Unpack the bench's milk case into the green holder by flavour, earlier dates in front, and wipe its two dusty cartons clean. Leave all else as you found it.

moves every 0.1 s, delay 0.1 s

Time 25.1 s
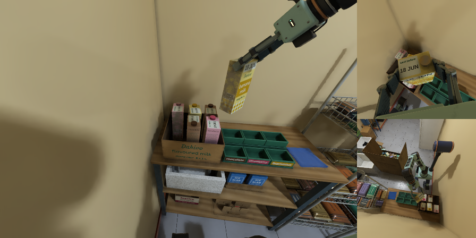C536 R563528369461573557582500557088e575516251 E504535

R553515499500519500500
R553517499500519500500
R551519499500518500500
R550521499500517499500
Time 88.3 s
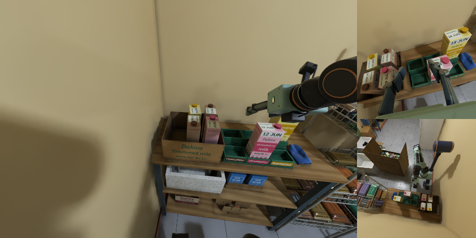C536 R567564347510568572599500487070e570525209 E504535

R447498505500497500500e488490509
R446499505500497501500e488489511
R446500505e487488512
R447503505500498501500
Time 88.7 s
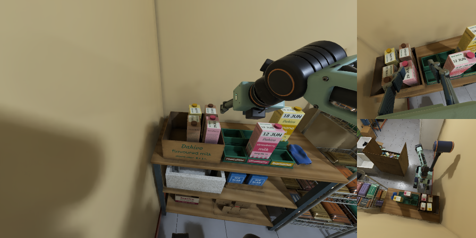C536 R544563348508568572599499490070e563520213 E504535

R446507505500497501500
R450512503
R452517502500498500500
R462522503501498500500
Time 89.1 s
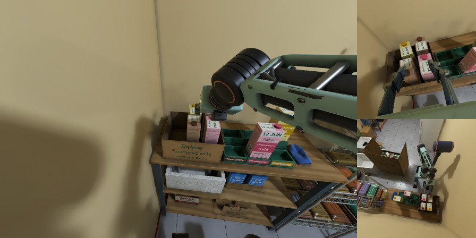C536 R521568350506569573600499492070e555514220 E504535

R477523504500498501500
R490514503
R497505501
hold
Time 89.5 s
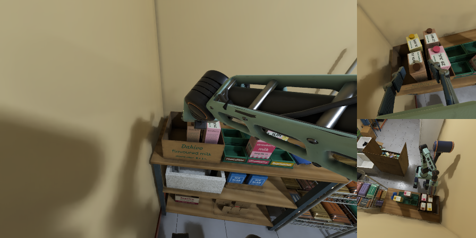C536 R515575351505569573600500493070e551513223 E504535

hold
R499511508e496496509
R497522516e488492519
R498530522500501500500e481490525
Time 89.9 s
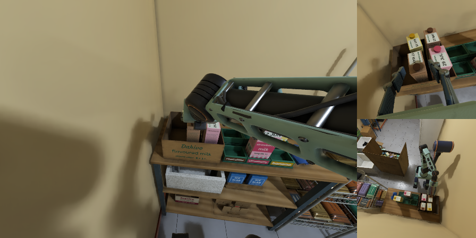C536 R515580354505569572600500494070e549511227 E504535

R500530521
R501527518
R500521514
R500511507
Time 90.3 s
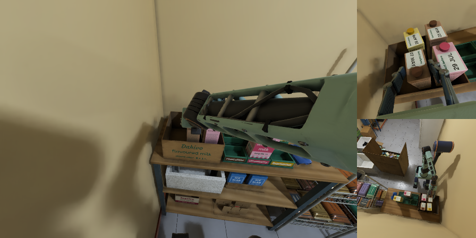C536 R515591362505569573600500493070e541508237 E504535

hold
hold
R500500500500500500479
hold
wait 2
